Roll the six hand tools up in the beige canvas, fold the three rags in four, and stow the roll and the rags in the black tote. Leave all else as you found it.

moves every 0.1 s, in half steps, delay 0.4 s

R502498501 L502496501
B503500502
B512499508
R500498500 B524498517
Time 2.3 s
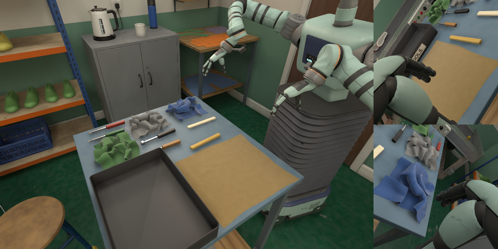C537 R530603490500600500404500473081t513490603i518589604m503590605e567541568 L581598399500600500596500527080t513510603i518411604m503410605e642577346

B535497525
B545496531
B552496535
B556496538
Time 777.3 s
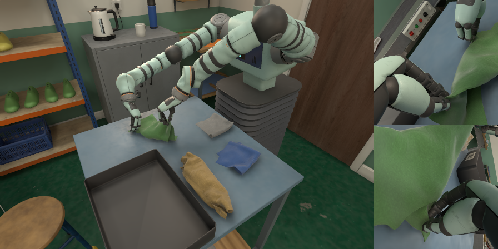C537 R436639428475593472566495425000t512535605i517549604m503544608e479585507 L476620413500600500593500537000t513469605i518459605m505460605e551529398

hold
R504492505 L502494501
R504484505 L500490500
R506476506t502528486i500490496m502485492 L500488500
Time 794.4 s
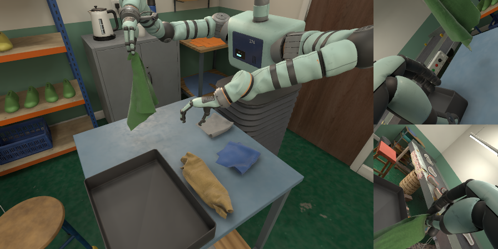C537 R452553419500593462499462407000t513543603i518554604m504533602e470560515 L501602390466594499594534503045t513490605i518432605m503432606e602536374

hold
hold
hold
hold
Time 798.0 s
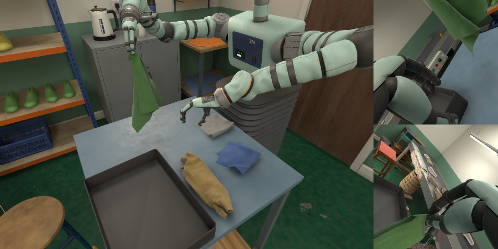C537 R452553419500593463499463407000t513543603i518554604m504533602e470560515 L501602390466594499594534503045t513490605i518432605m503432606e602536374

hold
hold
hold
hold
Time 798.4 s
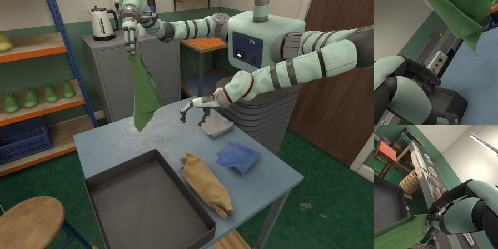C537 R452553419500593463499463407000t513543603i518554604m504533602e470560515 L501602390466594499594534503045t513490605i518432605m503432606e602536374

hold
hold
hold
hold
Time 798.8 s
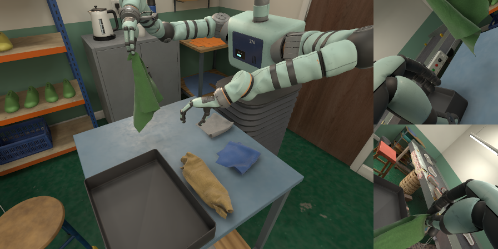C537 R452553419500593463499463407000t513543603i518554604m504533602e470560515 L501602390466594499594534503045t513490605i518432605m503432606e602536374

hold
hold
hold
hold
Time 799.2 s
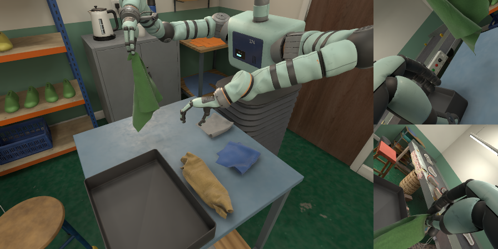C537 R452553419500593463499463407000t513543603i518554604m504533602e470560515 L501602390466594499594534503045t513490605i518432605m503432606e602536374

hold
hold
hold
hold
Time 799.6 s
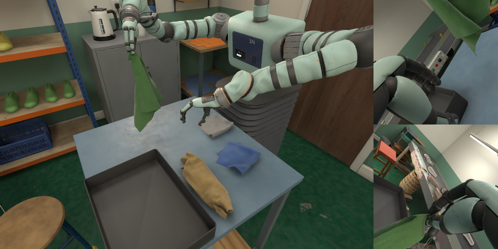C537 R452553419500593463499463407000t513543603i518554604m504533602e470560515 L501602390466594499594534503045t513490605i518432605m503432606e602536374

hold
hold
hold
hold
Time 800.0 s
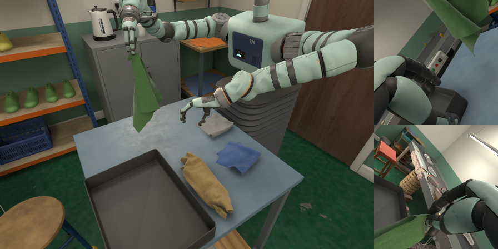C537 R452553419500593463499463407000t513543603i518554604m504533602e470560515 L501602390466594499594534503045t513490605i518432605m503432606e602536374

hold
hold
hold
hold
